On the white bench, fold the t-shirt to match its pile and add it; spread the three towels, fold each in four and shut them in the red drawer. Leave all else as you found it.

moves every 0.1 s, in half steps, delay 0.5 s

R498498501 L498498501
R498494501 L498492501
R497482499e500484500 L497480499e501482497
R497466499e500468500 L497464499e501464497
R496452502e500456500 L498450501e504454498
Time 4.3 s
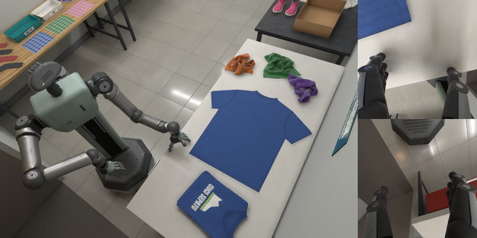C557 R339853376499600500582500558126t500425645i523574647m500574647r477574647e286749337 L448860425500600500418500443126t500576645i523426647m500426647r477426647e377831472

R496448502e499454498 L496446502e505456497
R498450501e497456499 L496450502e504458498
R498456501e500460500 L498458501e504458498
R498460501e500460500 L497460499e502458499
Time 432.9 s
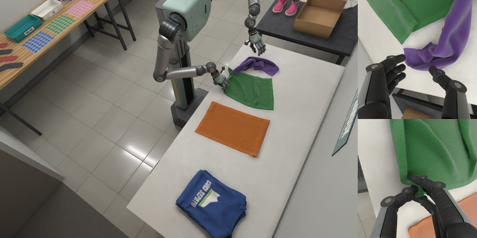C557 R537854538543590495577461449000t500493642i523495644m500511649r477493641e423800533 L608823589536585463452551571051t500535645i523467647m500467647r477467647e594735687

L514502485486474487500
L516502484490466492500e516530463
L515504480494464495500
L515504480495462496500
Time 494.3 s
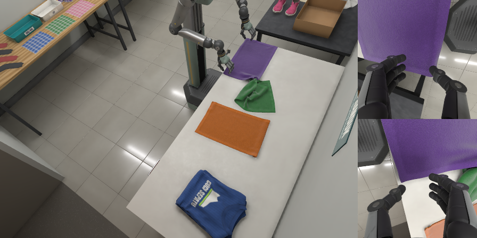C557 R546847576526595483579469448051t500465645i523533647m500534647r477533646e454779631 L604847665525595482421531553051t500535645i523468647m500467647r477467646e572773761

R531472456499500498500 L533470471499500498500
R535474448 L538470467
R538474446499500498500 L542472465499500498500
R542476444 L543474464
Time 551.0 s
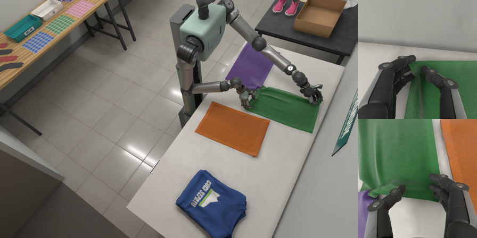C557 R582855497551585486446519418050t500465645i523533647m500533647r477548649e467833521 L692857488560569460445500416032t500525645i523477647m500475647r477477647e601797580

R518472488494502499500 L501496509
R525472483493500497500 L501496509500500500500
R541468471493500497500r500499500 L503496512
R556466461492500498500 L504492514
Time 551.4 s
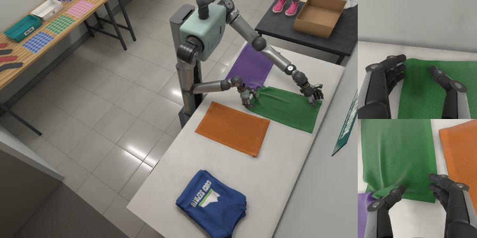C557 R584849496552584485446518418050t500465645i523533647m500533647r477536647e471833520 L693857490561569461446500416050t500535645i523467646m500467647r477466647e601797581

R569468452491502497500 L504492517
R577472446489502495500 L501492516e509500513
R578478444491500494500 L499490513
R573486447492500496500 L499488513
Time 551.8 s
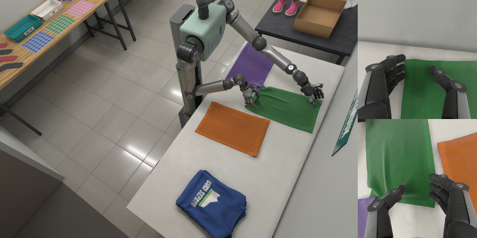C557 R590843491553583481446516417050t500465645i523533647m500533647r477534647e478833514 L693856491560570461446500416050t500535645i523467647m500467647r477467646e601797582

R571496448491500497500 L496486512
R572502445491500497500 L493480512
R570506446492500498500e555470456 L491480511
R568506447492500498500e554466455 L489480512
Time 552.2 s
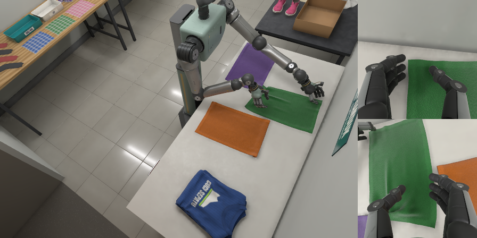C557 R606838479555580475446511417050t500465645i523533647m500533647r477533647e493830506 L695855494561570462446500416050t500535645i523467647m500467647r477467646e602798586

R563508451493500497500 L488478511
R560508453493500497500 L488478511
R553510460493500497500 L488484508
R549510465 L489486505501500502500
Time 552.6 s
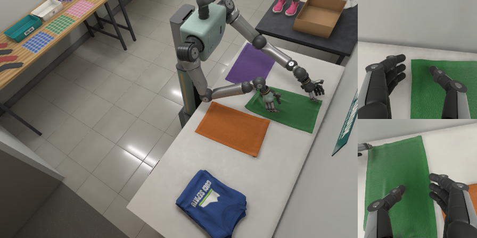C557 R622838467556577470446506416050t500465645i523533647m500533647r477533647e506824497 L694852496560570461446500416050t500535645i523467647m500467647r477467646e602801590

R544512468496500498500 L489486505
R542512470496500498500 L489486505501500502500
R537514473496500498500 L489488505502500503500
R534512475 L488488503
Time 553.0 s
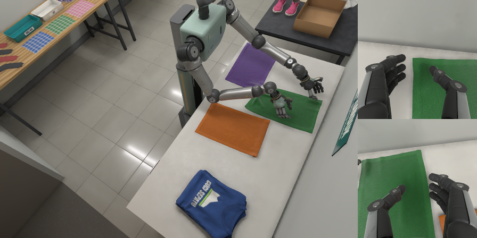C557 R636840456557575466445503416050t500465645i523533647m500533647r477533647e516817490 L692848498561570462446500416050t500535645i523467647m500467647r477467646e602803594

R529512478497500499500 L487490502
R527512482497500499500e532468491 L488492503501500502500
R517508489 L492492503
hold
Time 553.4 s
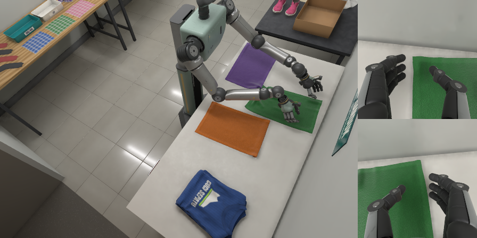C557 R645843450557574464445501416050t500465645i523533647m500533647r477533647e524811488 L690846499560571462446500416050t500535645i523467647m500467647r477467646e602804595

R497498502499500498500
hold
hold
hold
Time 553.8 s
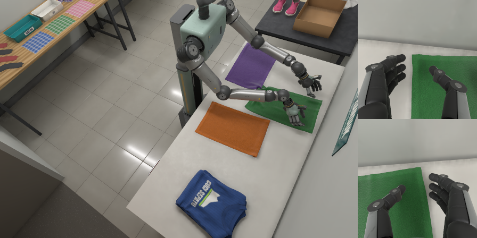C557 R652846445557573462445500416050t500465645i523533647m500533647r477533647e530805487 L688844500558572463446500416050t500535645i523467647m500467647r477467646e601805595

hold
B499501500
B496507501
B490515501
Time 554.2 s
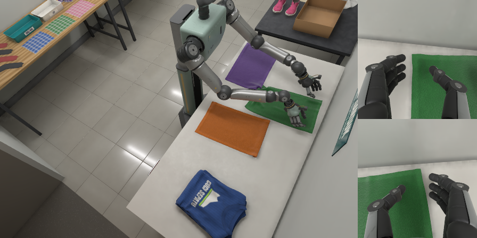C557 R652846445558572462445500416050t500465645i523533647m500533647r477533647e529806487 L688844500558572463446500416050t500535645i523467647m500467647r477467646e601805595

R499496506 B483524502
B477533503
B473540504
B469546504
B466550505
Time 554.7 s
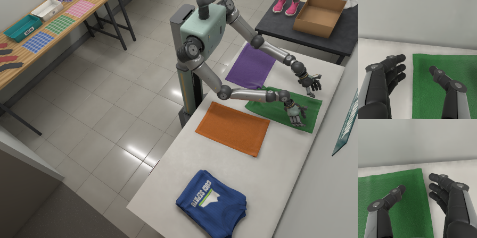C557 R652847449558572462445500416050t500465645i523533647m500533647r477533647e530806490 L688844504558572463446501416050t500535645i523467647m500467647r477467646e601805599

B464552505
L498498501 B463554505
B463555505
B463554505
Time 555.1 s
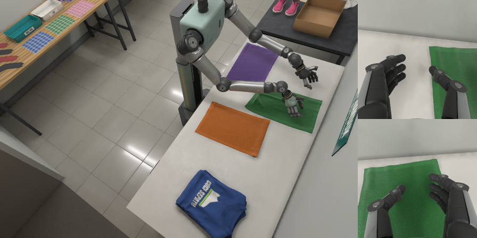C557 R653846470558572463446500416050t500465645i523533647m500533647r477533647e530806511 L688844526559572464447500415050t500535645i523467647m500467647r477467646e600805621

B465551505
B468547505
B472542504
B475536504
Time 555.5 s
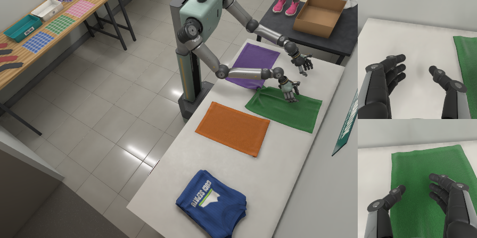C557 R654846501559572464448500415050t500465645i523533647m500533647r477533647e531806540 L689844557559572465448500414050t500535645i523467647m500467647r477467646e599805650

B480528503
B487519502
B493511501
hold
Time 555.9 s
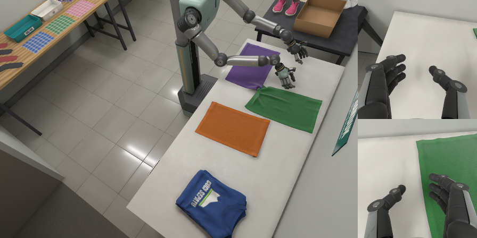C557 R655846532559572464449500414050t500465645i523533647m500533647r477533647e531806566 L689844588560572465450500414050t500535645i523467647m500467647r477467646e598805677

hold
hold
hold
hold
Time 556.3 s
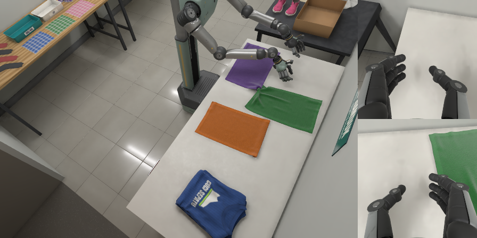C557 R656846542560572465449500414050t500465645i523533647m500533647r477533647e531806577 L689844598560572466450500413050t500535645i523467647m500467647r477467646e597805689

hold
hold
hold
hold
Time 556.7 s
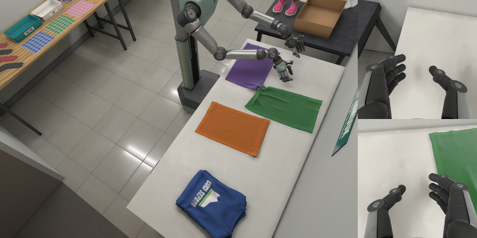C557 R655846541560572465449500414050t500465645i523533647m500533647r477533647e531806577 L689844597560572466450500413050t500535645i523467647m500467647r477467646e597805689

hold
R497494502 L497494502
R497484502e505482501 L497484502e501482495
R497470499e505464501 L498470501e501466495
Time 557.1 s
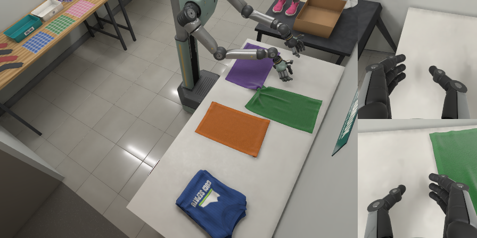C557 R656846541559572465449500414050t500465645i523533647m500533647r477533647e531806577 L689844598560572466450500413050t500535645i523467647m500467647r477467646e597805689

R498454501e507454500 L498454501e503454493
R497446502e507452500 L497446502e503454493
R498446501e507452500 L498444501e503452493
R497456499e507454500 L498456501e503454493
R498458501e505454501 L498460501e501456495
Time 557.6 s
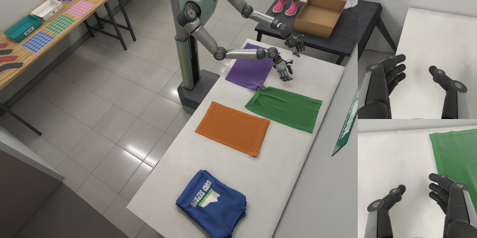C557 R656843541560572465449500414050t500465645i523533647m500533647r477533647e531803577 L689841598560572466450500413050t500535645i523467647m500467647r477467646e597802689

R498458501e505454501 L498458501e501456495
R497458502e505454501 L497456499e501454495
R496458500e504454500 L497458502e501454495
R496464500e505452501 L497464502e501454495
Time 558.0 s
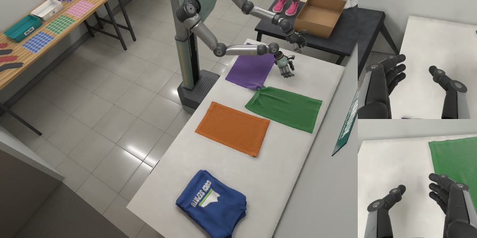C557 R655832541560572465449500414050t500465645i523533647m500533647r477533647e531794577 L689830598560572466450500413050t500535645i523467647m500467647r477467646e598793689

R498478501e505462501 L498478501e501464495
hold
R498498501 L498498501
hold
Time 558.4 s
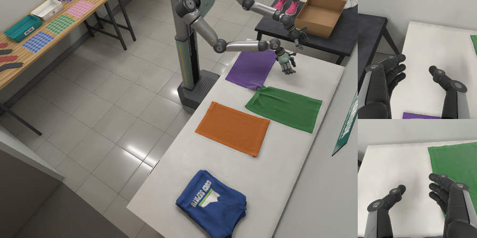C557 R656825541560572465449500414050t500465645i523533647m500533647r477533647e531785577 L689822598560572466450500413050t500535645i523467647m500467647r477467646e597784689

hold
hold
B503499500
B512497499
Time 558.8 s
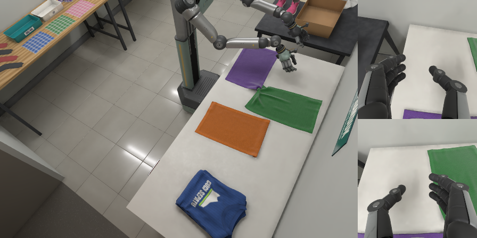C557 R656821541559572465449500414050t500465645i523533647m500533647r477533647e531781577 L689819598560572466450500413050t500535645i523467647m500467647r477467646e597780689

B524493499
B532491498
B533491498
B525493498
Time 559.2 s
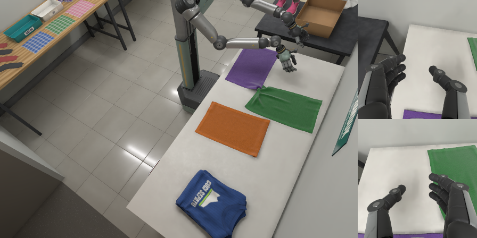C557 R655821541560572465449500414050t500465645i523533647m500533647r477533647e531781577 L689819598560572466450500413050t500535645i523467647m500467647r477467646e598780689

B512496499
hold
hold
hold
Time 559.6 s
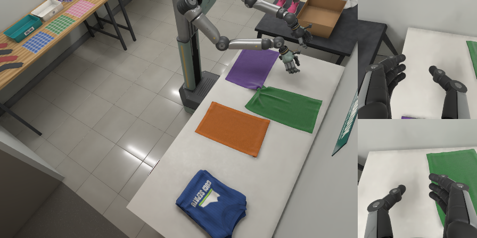C557 R663821533559572465449500414050t500465645i523533647m500533647r477533647e540780568 L696819589560572465450500414050t500535645i523467647m500467647r477467646e606780679

hold
hold
hold
hold
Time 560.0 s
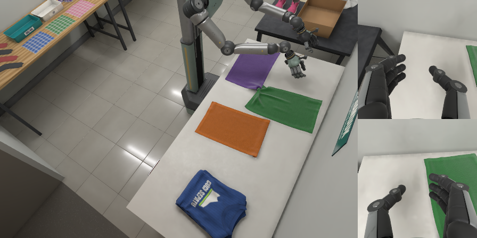C557 R665821528559572465449500414050t500465645i523533647m500533647r477533647e541781565 L699818584560572465450501414050t500535645i523467647m500467647r477467646e608781677

hold
hold
R483498503496498505500 L488498512506502499500
R472500503494498509500 L481502519512502497500
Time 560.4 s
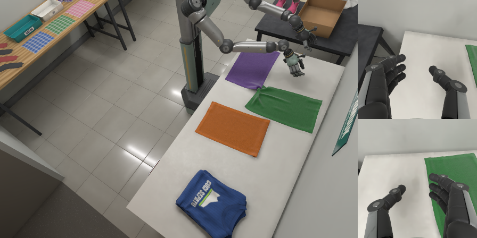C557 R666822528559572464449500414050t500465645i523533647m500533647r477533647e542781566 L699819585560572465450500414050t500535645i523467647m500467647r477467646e608780676

R463500504491496512500 L474502523516504495500
R461498505489496513500 L472498524516504495500
R456498505489496513500 L470498528517504497500
R453502507489496513500 L469502530520504498500
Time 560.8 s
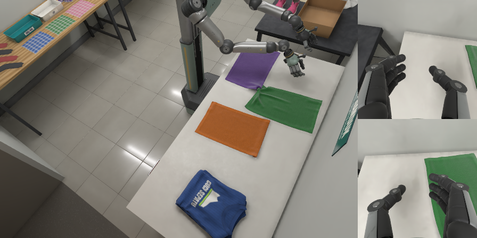C557 R664821529559573464449498414050t500465645i523533647m500533647r477533647e541781565 L698819586560573466449502414050t500535645i523467647m500467647r477467646e608780677

R450502507488494514500 L466504530521506497500
R450502507487494517500 L465502531522506494500
R447502509486494520500 L462504534524506493500
R445502510484494519500 L460504538525506494500
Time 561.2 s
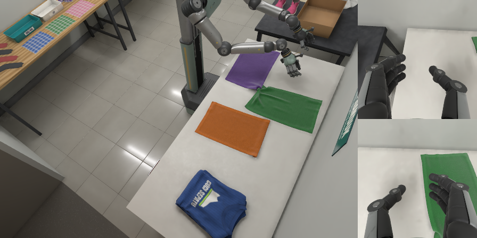C557 R657821530553575461452489413050t500465645i523533647m500533647r477533647e535784563 L694819590561574472447512416050t500535645i523467647m500467647r477467646e608783682

R442504512484494519500 L458504539526506496500
R439504511485494521500 L457506538527506495500
R440504513485494521500 L456508539528506492500
R440506513483494522500 L454508540528506492500
